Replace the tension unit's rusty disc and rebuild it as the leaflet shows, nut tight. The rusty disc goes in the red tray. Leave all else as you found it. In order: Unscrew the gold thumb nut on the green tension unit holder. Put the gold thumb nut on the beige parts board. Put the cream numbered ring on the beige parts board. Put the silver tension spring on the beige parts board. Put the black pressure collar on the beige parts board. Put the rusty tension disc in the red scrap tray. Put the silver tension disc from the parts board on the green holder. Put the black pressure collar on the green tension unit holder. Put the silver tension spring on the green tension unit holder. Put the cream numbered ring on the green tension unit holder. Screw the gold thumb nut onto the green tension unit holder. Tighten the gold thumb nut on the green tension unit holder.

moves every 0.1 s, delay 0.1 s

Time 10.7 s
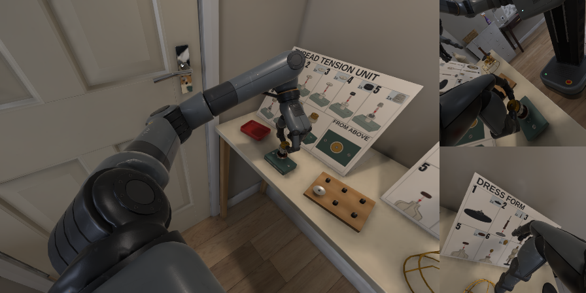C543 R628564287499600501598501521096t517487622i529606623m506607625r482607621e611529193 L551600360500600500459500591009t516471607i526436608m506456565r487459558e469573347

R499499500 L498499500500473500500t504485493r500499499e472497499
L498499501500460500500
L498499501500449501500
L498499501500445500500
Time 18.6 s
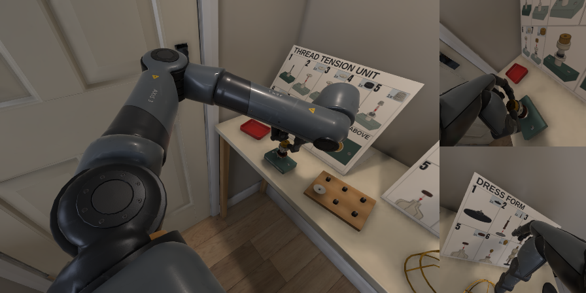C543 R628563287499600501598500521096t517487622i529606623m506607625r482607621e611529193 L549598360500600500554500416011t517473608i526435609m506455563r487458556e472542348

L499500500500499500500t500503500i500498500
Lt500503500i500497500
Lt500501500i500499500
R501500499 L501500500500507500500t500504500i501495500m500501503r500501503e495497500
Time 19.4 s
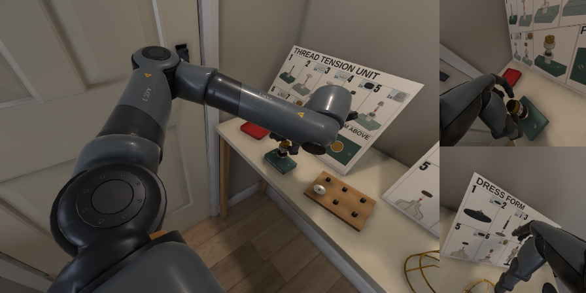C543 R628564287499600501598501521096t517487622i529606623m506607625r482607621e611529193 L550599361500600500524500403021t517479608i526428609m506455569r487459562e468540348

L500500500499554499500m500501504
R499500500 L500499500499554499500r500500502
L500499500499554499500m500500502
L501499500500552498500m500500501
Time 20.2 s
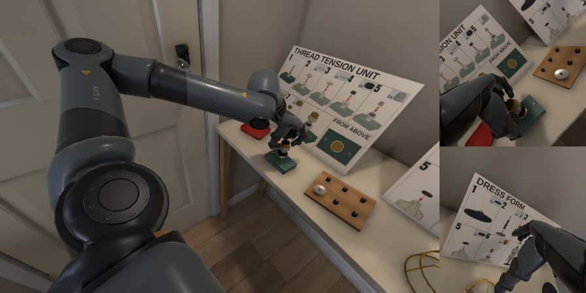C543 R628563287499600501598500521096t517487622i529606623m506607625r482607621e611529193 L550599361499600501404499471021t517479608i526428609m506456575r487460567e440535340

L501499501499539499500t500498500i500502500m500500499e514498506
L501499500499541500500i500502501m500500501r500500501
L502498499499544500500t500499500i500502500m500501500r500501500e525513513
L502499498498547500500t500501500i500501500
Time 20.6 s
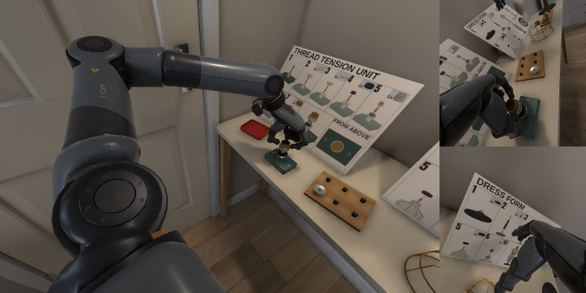C543 R628563287499600501598500521096t517487622i529606623m506607625r482607621e611529193 L550599361499600501405499530017t517477608i526431609m506456575r487459567e445535342

L501500499498551500500t500499500i500502500
L501499499499543499500t501497499i500504499m500500498r500500498
L500500499499531500500t500497500i500503500m500499500r500499500
L499500499500519501500t500496500i500505500r500500501e518503503
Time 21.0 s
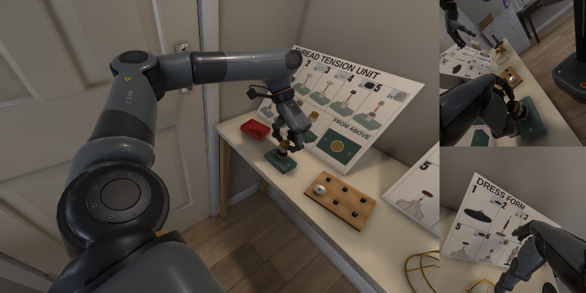C543 R628563287499600501598500521096t517487622i529606623m506607625r482607621e611529193 L551599360501600500444500583014t518475607i526434608m506457574r487460566e458542347

L500500499500508501500i500504501r500500501
L500500500500494501500t500501500i500501500m500500501
L500500500500481500500t500498499i500502498m500501499r500500499
L499500500500466500500t501495498i500504497m500500497r500500497
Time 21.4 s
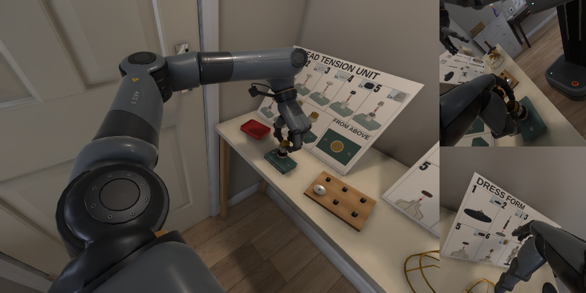C543 R628564287499600501598500521096t517487622i529606623m506607625r482607621e611529193 L551599361500600500446500584012t517474608i525436609m506456575r487460567e462543348

L499500501500453501500t501494498i500505497m500500497
L499500500501450501500t501494498i500506498m500500497r500500497
R500499500 L499500500501453500500m500500497r500500497
L499500500501457499500m500500497r500500497
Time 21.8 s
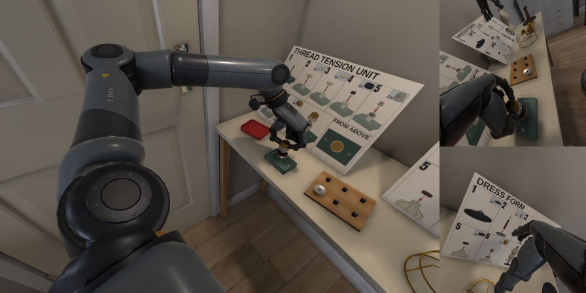C543 R628564287499600501598501521096t517487622i529606623m506607625r482607621e611529193 L550599361499600500406498533010t517472607i525436608m506456571r487460563e448538344

L499500500500460500500t501494498m500500497r500500497
L499500500500461500500
L499500500501460500500i499507497m500500497r500499497
L499500499501459500500e498498499
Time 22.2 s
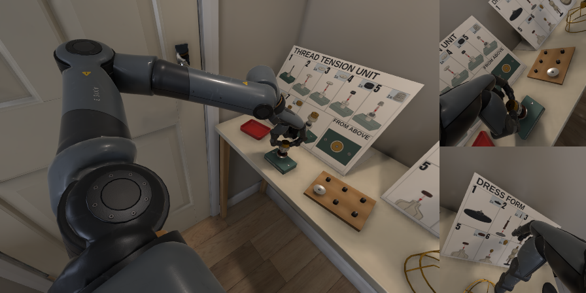C543 R628563287499600501598501521096t517487622i529606623m506607625r482607621e611529193 L550599361499600500404499473010t517472607i525436609m506456568r487460560e440536340

L498500500501458500500
L498500500501454500500m500499498r500499499
L498500500501448500500
L498500500501446501500
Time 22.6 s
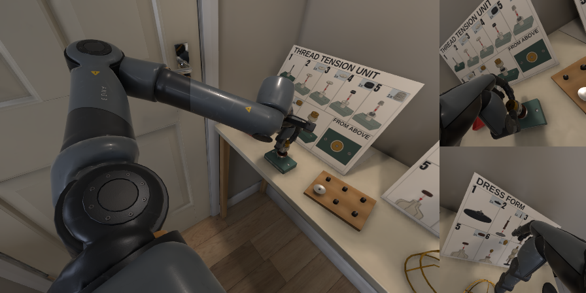C543 R628563287499600501598501521096t517487622i529606623m506607625r482607621e611529193 L550598361500600499442500419010t517472607i526436609m506455565r487458558e443536342

L498500500501446501500m500500499r500499499
L498500500501445501500e549508512
L498500500501446502500t501496499i500506498
L498499499501456502500t500498499i500502499e541501503
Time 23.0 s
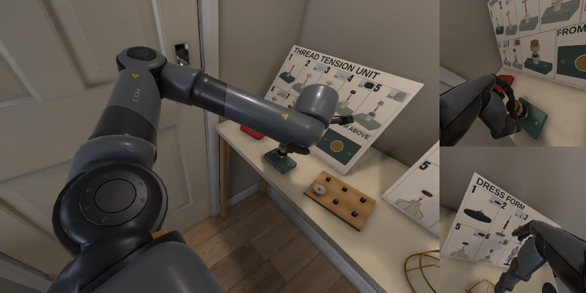C543 R628563287499600501598500521096t517487622i529606623m506607625r482607621e611529193 L549599361501600500520500402010t517472607i525436609m506455564r486457557e461541348

L498499499500468501500t499500500i500499500m500500501r500501501e527495500
L498500500500483500500t499501500i500498500
Lt500502500i500498500
L499500501500499500500t500503500i500497500
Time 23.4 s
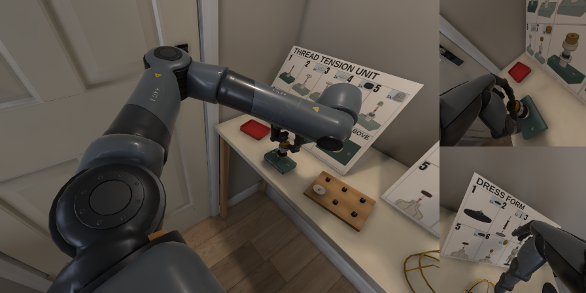C543 R628564287499600501598500521096t517487622i529606623m506607625r482607621e611529193 L549599360500600500557500418012t517473608i526435609m506455564r487458557e474541348

hold
Lt500502499
R500500499 L501500499500502500500t500502499i500498500
L501500499500511500500t500505500i500496500m500501504r500501504e494495499
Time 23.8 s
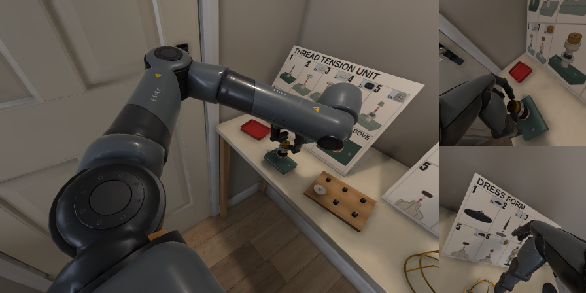C543 R628564287499600501598500521096t517487622i529606623m506607625r482607621e611529193 L549599360500600500557500418017t517477607i526432609m506455565r487458557e474541348

L501500500500523500500t500503500m500500506r500501505
L501500501499536499500i500497500m500500506r500501506
L500500500499548499500m500500506r500501505
L500500500500553499500r500500504
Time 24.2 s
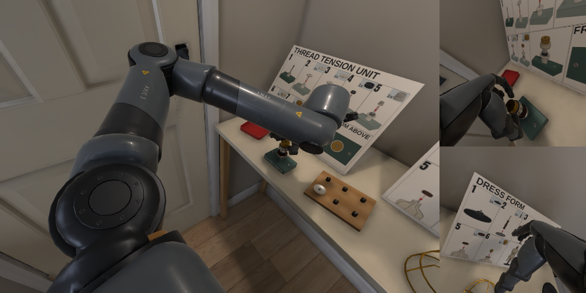C543 R628563287499600501598501521096t517487622i529606623m506607625r482607621e611529193 L550599361500600500518500402022t517480607i526428609m506456571r487460563e467539348

L500500500500554499500m500501503e452491487
L501500500499554499500
L501499499499554499500m500500501
L501499500499551498500
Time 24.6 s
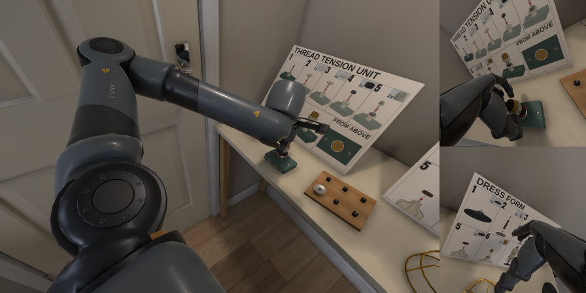C543 R628563287499600501598501521096t517487622i529606623m506607625r482607621e611529193 L550599361498600500441499419022t517480607i526428609m506457575r487459566e447536343

R500500501 L500499501499546498500
L500500501499543499500
L501499501499540499500t501498500i500503499m500500499
L501499501499538499500t500499501i500502500m500500501
